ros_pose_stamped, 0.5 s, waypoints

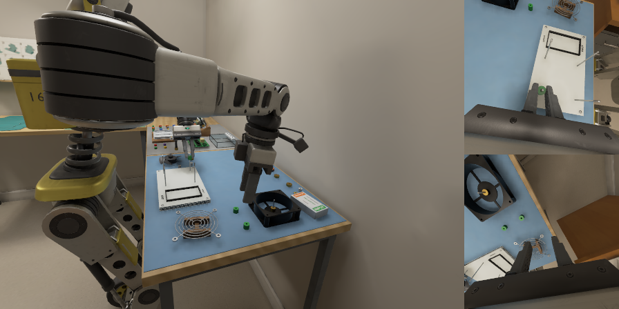R 366 -348 153, -14 3 -99, -24 -97 0, 40. L 301 84 84, 1 -59 -81, -100 -2 0, 15. Base. Camera 190 -723 399, 32 88 -36, 94 -33 5
right_pose: {position: {x: 0.3665, y: -0.3484, z: 0.1533}, orientation: {x: -0.990, y: 0.121, z: 0.074, w: 0.008}}
right_gripper: {position: 0.0396}
left_pose: {position: {x: 0.3009, y: 0.0836, z: 0.0839}, orientation: {x: 0.679, y: -0.666, z: 0.221, w: 0.217}}
left_gripper: {position: 0.0146}
base: {forward: 0.0000, left: 0.0000, turn_left: 0.000}

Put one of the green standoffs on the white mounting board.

right_pose: {position: {x: 0.3665, y: -0.3486, z: 0.1533}, orientation: {x: -0.990, y: 0.122, z: 0.074, w: 0.007}}
left_pose: {position: {x: 0.3013, y: 0.0839, z: 0.0332}, orientation: {x: 0.679, y: -0.666, z: 0.221, w: 0.216}}
left_gripper: {position: 0.0002}
